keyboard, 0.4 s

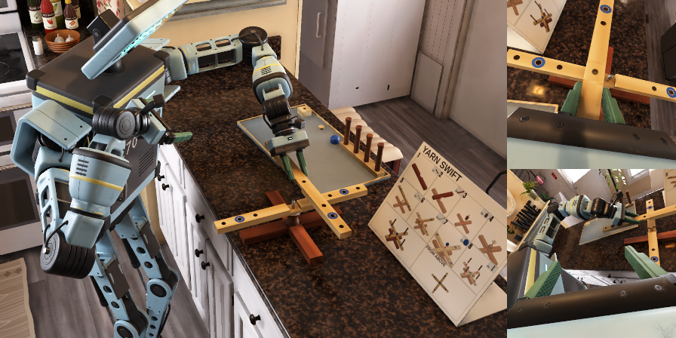R -199 799 1339, 51 40 76, 65 39 -65, 110. L 140 1064 1474, 29 70 -65, -92 2 -40, 34. Base. Camera 1209, 0 58 82, 100 -1 0

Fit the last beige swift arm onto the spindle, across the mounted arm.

L> a24 f13 s32 e1 x34
